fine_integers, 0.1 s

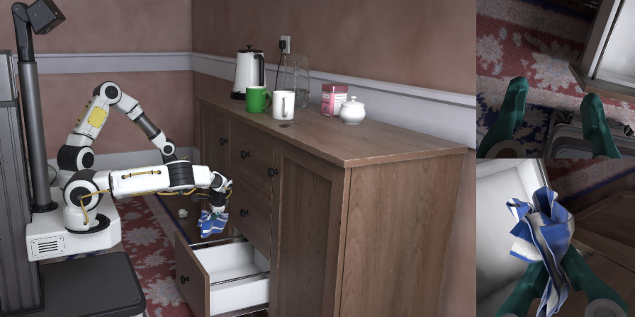R 544 71 402, 0 50 -87, 2 87 50, 3. L 457 275 454, 19 0 -98, 1 -100 0, 52. Camera -12 -1481 1109, 38 88 -28, 92 -39 1
54372,7090,40216,-382,-30337,-8095,269,45702,27536,45367,-31249,-95,-3066,5165

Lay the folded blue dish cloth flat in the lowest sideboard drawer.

54463,8506,39963,108,-30335,-8047,0,45707,27480,45361,-31252,-95,-3069,5165
